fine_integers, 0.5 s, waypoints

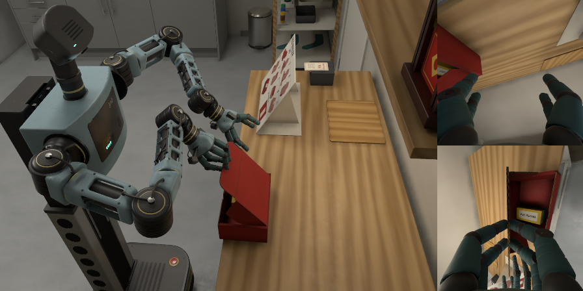R 457 -2 238, 65 -1 -76, -76 1 -65, 0, tips 18 -9 129, 19 4 130, -19 4 130, -19 -9 131. L 514 224 160, 76 -7 -65, 28 93 24, 104, tips 19 60 131, 19 -60 131, -19 -60 131, -19 60 131. Base. Camera 606 -806 1033, -15 74 -66, 99 13 -8
45687,-186,23829,-18004,18308,-6701,0,1822,-918,12937,1857,432,12951,-1857,428,12978,-1857,-896,13082,51410,22431,15969,4571,22328,1216,10401,1865,6026,13081,1857,-5996,13097,-1857,-6023,13115,-1857,6006,13126,0,0,0

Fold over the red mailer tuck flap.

45720,-197,23782,-18035,18289,-6693,0,1823,195,12417,1857,-1494,11805,-1857,-1417,11850,-1857,1471,11736,61442,17563,16204,11999,22569,3587,10473,1865,6022,13084,1857,-6076,13115,-1857,-5999,13042,-1857,6006,13057,12,-5,1
